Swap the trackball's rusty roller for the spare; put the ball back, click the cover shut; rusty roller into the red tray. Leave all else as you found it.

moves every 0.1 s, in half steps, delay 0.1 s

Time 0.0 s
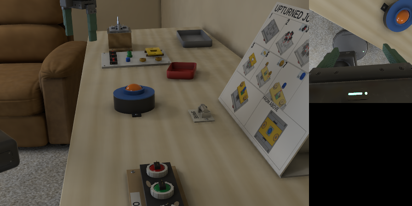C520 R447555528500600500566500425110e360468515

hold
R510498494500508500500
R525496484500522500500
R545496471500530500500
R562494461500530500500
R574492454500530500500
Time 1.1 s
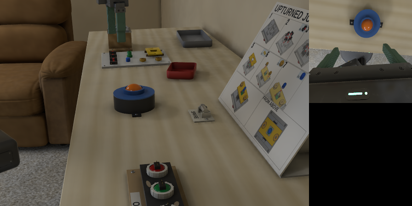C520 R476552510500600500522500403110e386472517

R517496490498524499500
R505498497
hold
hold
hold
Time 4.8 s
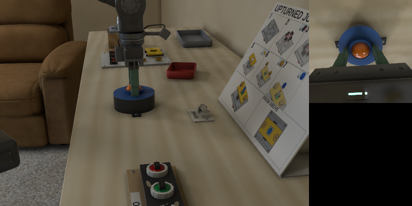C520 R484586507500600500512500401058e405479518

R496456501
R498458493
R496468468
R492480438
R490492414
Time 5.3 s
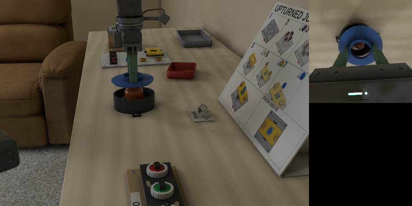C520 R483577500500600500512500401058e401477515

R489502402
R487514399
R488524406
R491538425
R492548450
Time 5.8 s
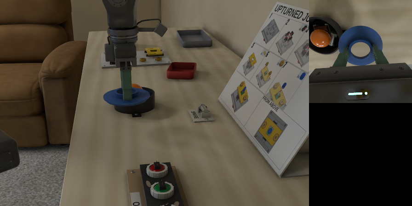C520 R480583474500600501512501401058e405479505

R494550476
R498548493
R498540501
R499530502
R499516502
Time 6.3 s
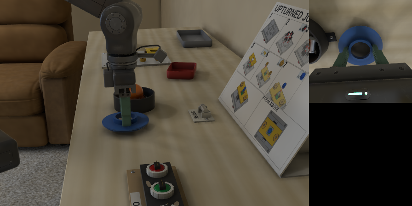C520 R480595471500600500512500401058e411483503

R498508501500500500510
hold
R498500501
hold
hold
hold
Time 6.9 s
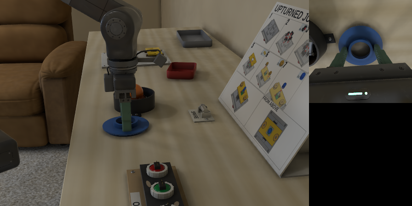C520 R480596471500600500512500401068e411483503

R498490499
R498482499
R498472501
R499464504
R501452519
R504444540
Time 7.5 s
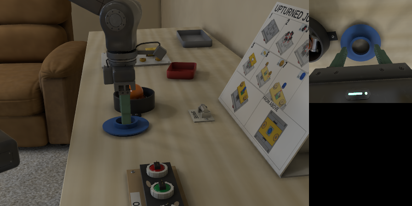C520 R480589472500600500512500401068e407481504

R504450569
R507464591
R510478604
R510490604
R507504591
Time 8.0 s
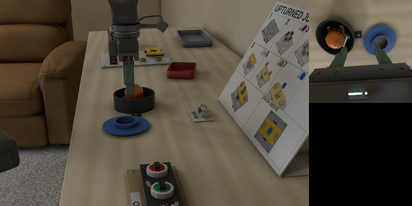C520 R482579494500600500512500401068e402478514

R504514571
R502530540
R499540512
R498538499
R498530499
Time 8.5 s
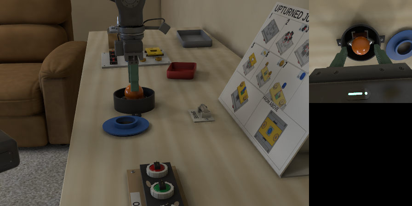C520 R483587507500600500512500401068e406480518

R498520499
R498510499
hold
R498500501
R498498501500500500469
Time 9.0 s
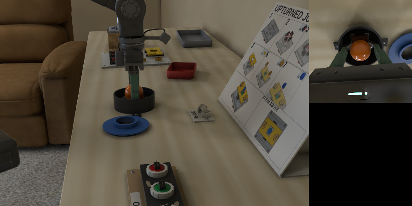C520 R483591507500600500512500401068e407480518

hold
R498498499
hold
hold
hold
hold
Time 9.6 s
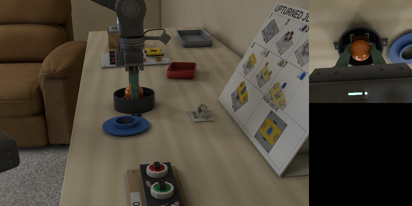C520 R483591507500600500512500401050e408480518

hold
R498490501501492498500
R498480501501482498500
R498468499500476500500
R497462495500470500500
R496462476500468500500
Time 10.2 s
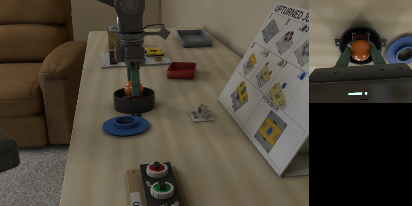C520 R484586507500600500527500404050e404479517

R492464452500468500500
R490476429500468500500
R488488414498468499500
R489498408498468499500
R489506410500468500500
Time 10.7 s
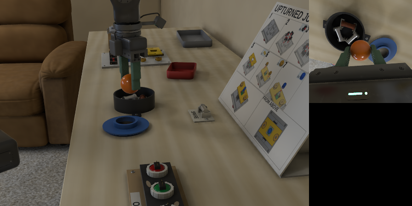C520 R482580489500600500555500417050e403478510

R490516421500468500500
R492520436498468499500
R494522459498472499500
R495522480498480499500
R498514493500490500500
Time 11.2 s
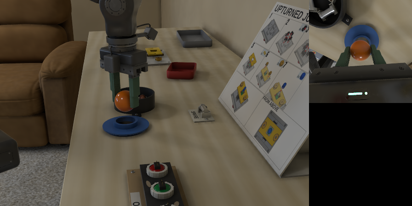C520 R480585472500600500576500436050e407480504

R498502499500496500500
hold
hold
R498512501
R498526501
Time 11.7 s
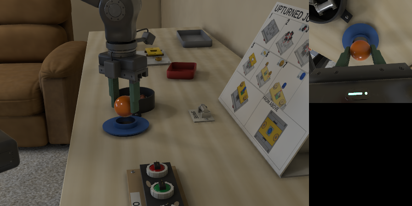C520 R480587471500600500579500438050e407481503

R499528502
R499520502
R498510501
R498504501500500500517
hold
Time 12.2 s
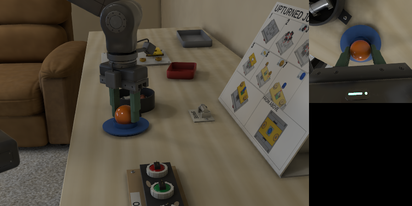C520 R480593471500600500579500438050e410482503

hold
R498498499
hold
hold
hold
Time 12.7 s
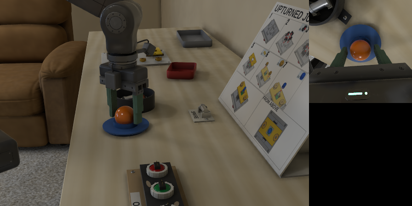C520 R480593471500600500579500438067e410482503

R499488502501486498500
R499476502501472498500
R498466499498466499500
R499460504498466499460
R504462530500466500460
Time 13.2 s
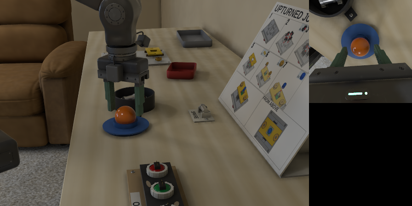C520 R480586472501600500591499458067e407480504

R512470557500466500460
R520482580500468500500
R524492595500468500473
R525498600500466500500
R524506597500466500500
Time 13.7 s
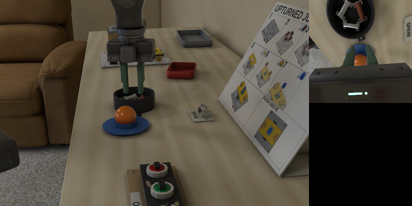C520 R486582494500600499599500490024e406480513

R522516582502468501500
R517526562502470501500
R507536535501480498500
R499542512
R498538499
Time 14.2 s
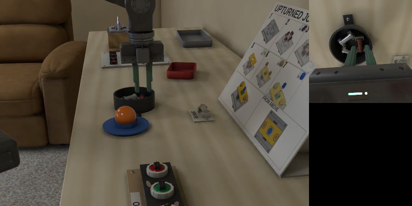C520 R490591508500600499599500512021e411483518

R499530498
R496518499
R496510501
hold
hold
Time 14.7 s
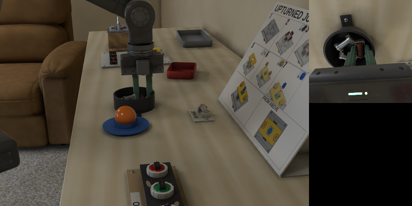C520 R489596508501600500599500511021e414484518

R498498499500500500479
R498498499
hold
hold
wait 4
R498488501
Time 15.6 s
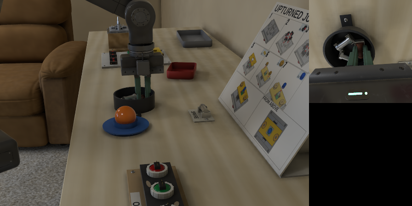C520 R490596507500600500599500511012e414484518

R498476501
R498464499
R501458504
R511462530
R522472558
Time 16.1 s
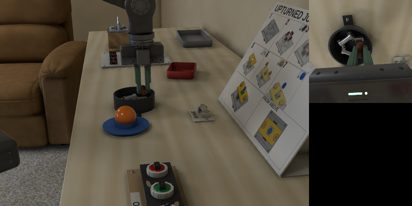C520 R491587510500600500599500511012e411482519

R533484579
R538490591
R541494596
R540494598
R541498596
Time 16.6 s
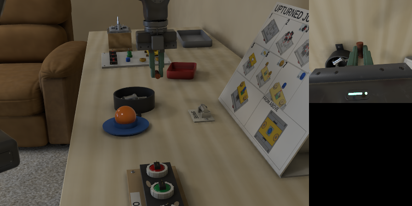C520 R502585535500600499599500511012e417487530

R541498596
R541500596
R539502595
R539504595
R539506593
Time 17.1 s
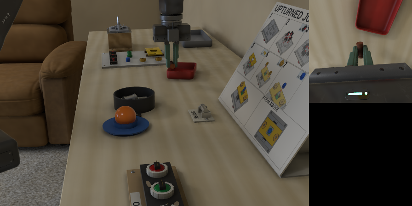C520 R514585562500600499599500511012e427499543

R536510584
R529512570
R520512549
R511514530
R505508514
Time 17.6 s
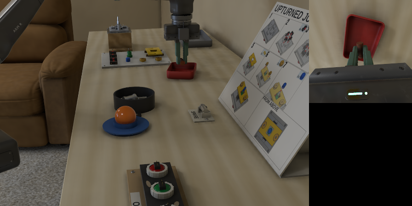C520 R521589578500600500599500511012e434510553

hold
hold
hold
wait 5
R498514499
R499532498
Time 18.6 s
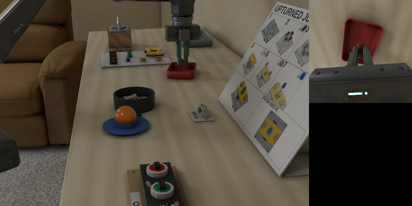C520 R521591579500600500599500511012e435511553

R498534499
R498524499
R498514499
R498506499500502500512
hold
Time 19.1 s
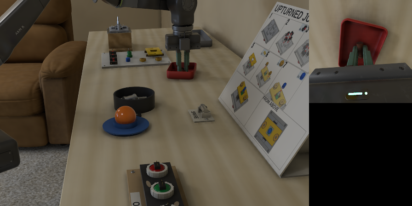C520 R522597579500600500599500511012e436513554

R498498499500500500500
hold
hold
hold
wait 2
R496490501
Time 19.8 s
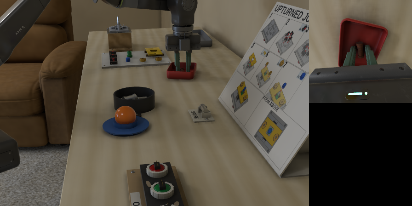C520 R522597579500600500599500511024e436513554

R496480501
R498468499
R500464494
R500466467
R502472436
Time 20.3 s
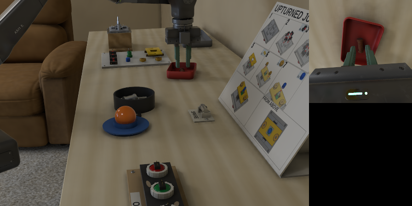C520 R522590576500600500599500511024e434510551

R505480412
R506488400
R506490392
R506492392
R505494394
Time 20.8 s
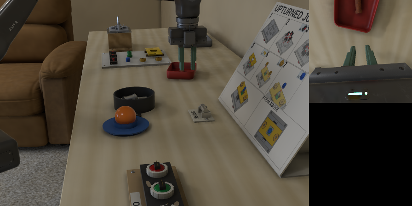C520 R524586548500600500599500511024e435504538

R505496394
R506496392
R506498392
R505500394
R505500394
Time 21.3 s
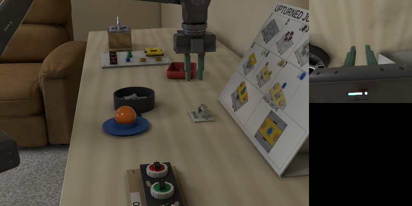C520 R526586518500600500599500511024e437503524

R505502394
R505504396
R506506406
R504506422
R502508445
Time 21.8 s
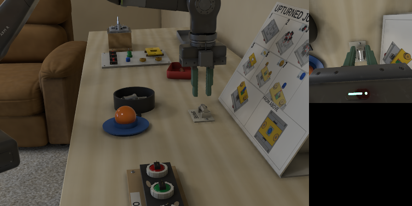C520 R528588491500600500599500511024e440506511

R501510465
R498508483
R497500495
hold
hold
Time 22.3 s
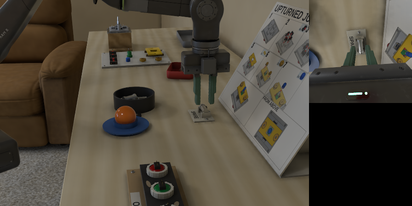C520 R529590487500600500599500511024e441508509

R498510501
R498520501
R498522501
R498518501
R498512501
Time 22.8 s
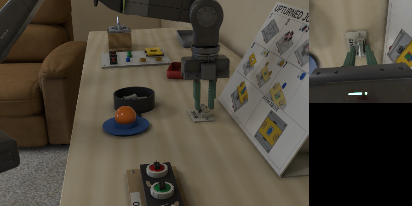C520 R529595487500600500599500511024e442509509

R498506499
hold
hold
R498498501500500500476
hold
hold
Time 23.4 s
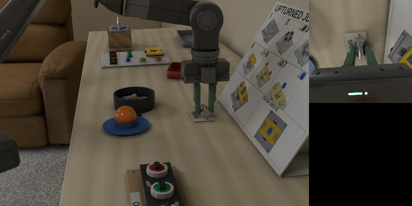C520 R529596487500600500599500511016e443509509

hold
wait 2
R498490499
R498480499
R496470499
R493464502
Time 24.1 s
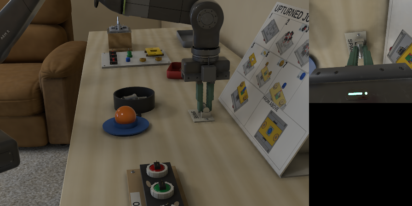C520 R529593487500600500599500511012e442508509

R478460511502500501500
R461460521504500501500
R442468530504500499500
R426478538504500499500
R419484541504500501500
